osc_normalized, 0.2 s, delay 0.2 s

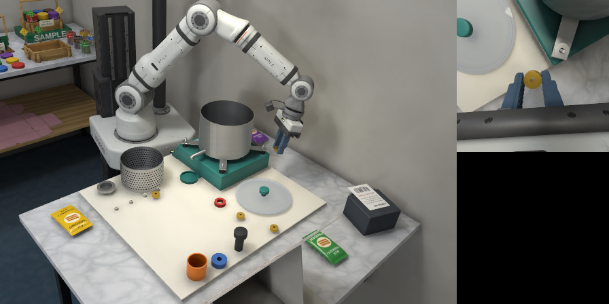R 477 349 117, -5 -19 -98, -97 23 0, 24. Base. Camera 1400 -464 872, -70 46 -55, 50 86 9

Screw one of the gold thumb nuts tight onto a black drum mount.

[-0.075, -0.012, 0.040, -0.005, 0.008, 0.090, 0.68, 0.000, 0.000, 0.000]
